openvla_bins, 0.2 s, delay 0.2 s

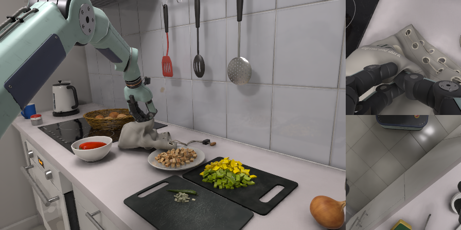R 164 142 14, 6 97 25, 6 -25 97, 152, tips 0 -92 177, 15 90 178, -15 90 178. L -108 16 1017, 18 73 66, 90 16 -42, 0, tips 0 -1 174, 15 -17 177, -15 -7 178. Camera 389, -6 -97 -25

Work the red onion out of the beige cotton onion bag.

128 128 128 128 128 128 255 128 128 128 128 128 128 128 128 128 140 141 130 132 125 127 0 128 128 128 128 128 128 128 128 128
